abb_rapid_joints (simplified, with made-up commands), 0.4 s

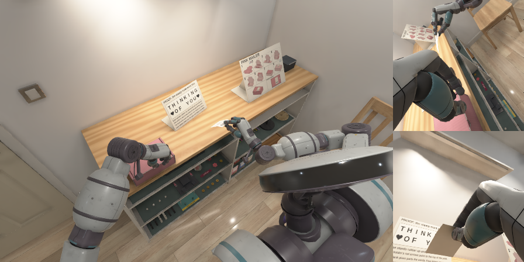R joints 66 70 -67 140 131 70 -66, 646 -226 1033, 91 14 -38, 40 -19 90, 0, tips 22 49 153, 25 65 155, 8 56 79. L joints 92 60 -50 118 99 -74 -40, 627 186 1045, 21 0 -98, -1 100 0, 12, tips 21 -42 153, 30 -74 155, 6 -74 154. Torso joints 414. Base. Camera 111 328 1839, 55 -37 -75, -57 -82 -1
T_ROB_R: MoveAbsJ [65.9,70.0,-67.3,140.0,131.4,70.2,-65.6], v10, fine, tool0;
T_ROB_R: g_MoveTo 0.0;
T_ROB_R: Set_thumb [21.6,48.9,152.7];
T_ROB_R: Set_index [25.1,65.1,155.2];
T_ROB_R: Set_middle [8.5,55.7,79.2];
T_ROB_L: MoveAbsJ [91.9,59.7,-49.6,118.4,99.0,-74.1,-39.9], v10, fine, tool0;
T_ROB_L: g_MoveTo 12.2;
T_ROB_L: Set_thumb [21.3,-41.6,152.8];
T_ROB_L: Set_index [30.0,-74.2,154.5];
T_ROB_L: Set_middle [6.1,-74.3,154.5];
Set_torso [413.7];
Set_base [0.0,0.0,0.0];

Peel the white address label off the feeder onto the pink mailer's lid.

T_ROB_R: MoveAbsJ [65.9,70.1,-67.3,139.8,131.4,70.0,-65.4], v150, fine, tool0;
T_ROB_R: g_MoveTo 0.3;
T_ROB_R: Set_thumb [24.0,53.8,151.4];
T_ROB_R: Set_index [26.0,59.8,153.3];
T_ROB_R: Set_middle [8.9,55.7,79.1];
T_ROB_L: MoveAbsJ [92.0,59.4,-49.8,118.2,98.9,-74.3,-39.9], v150, fine, tool0;
T_ROB_L: g_MoveTo 12.6;
T_ROB_L: Set_thumb [21.3,-41.1,152.9];
T_ROB_L: Set_index [30.0,-74.3,154.5];
T_ROB_L: Set_middle [6.1,-74.2,154.5];
Set_base [-23.1,30.2,1.7];
